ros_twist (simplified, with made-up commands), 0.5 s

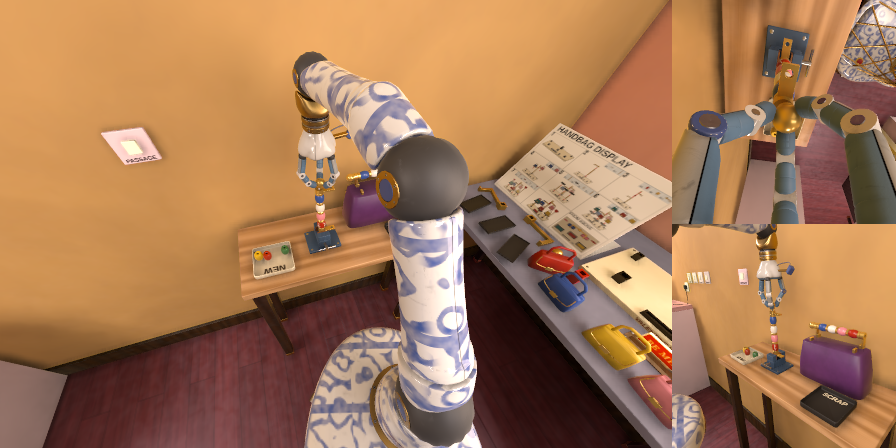R 529 188 261, 0 1 -100, -100 5 0, 19, tips 0 -16 146, 19 8 147, -13 9 145. Camera 18 150 675, 66 -1 -76, -1 -100 0

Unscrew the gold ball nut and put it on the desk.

twist: {linear: {x: 0.000, y: 0.001, z: 0.001}, angular: {x: 0.00, y: 0.00, z: 0.00}}
gripper: {position: 0.004}
thumb: {thumb_x: 0.000, thumb_y: -0.009, thumb_z: 0.006}
index: {index_x: 0.006, index_y: 0.011, index_z: 0.006}
middle: {middle_x: -0.013, middle_y: 0.005, middle_z: 0.009}
